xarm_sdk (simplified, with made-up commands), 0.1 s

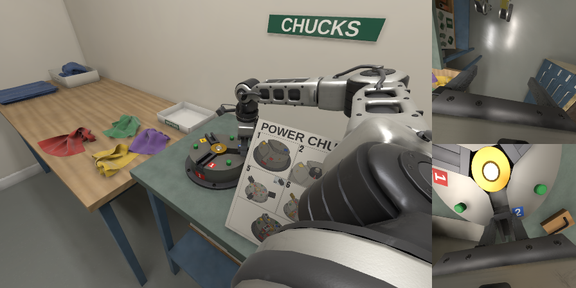R 350 -565 943, -1 -1 -100, 50 -87 0, 32. L 358 187 1307, 0 0 -100, 0 100 0, 110. Base. Head -53 36. Camera 94 -71 1358, 49 -65 -58, -79 -61 0
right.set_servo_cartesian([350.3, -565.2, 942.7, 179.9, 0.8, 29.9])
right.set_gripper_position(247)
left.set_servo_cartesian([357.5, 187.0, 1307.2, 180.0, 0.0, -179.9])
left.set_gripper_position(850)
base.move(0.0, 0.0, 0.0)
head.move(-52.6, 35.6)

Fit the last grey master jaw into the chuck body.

right.set_servo_cartesian([365.1, -555.7, 948.2, 179.9, 0.9, 29.9])
right.set_gripper_position(169)
left.set_servo_cartesian([357.0, 188.3, 1307.1, 180.0, 0.0, -179.9])
base.move(-0.2, 0.0, 0.0)
head.move(-52.6, 35.5)
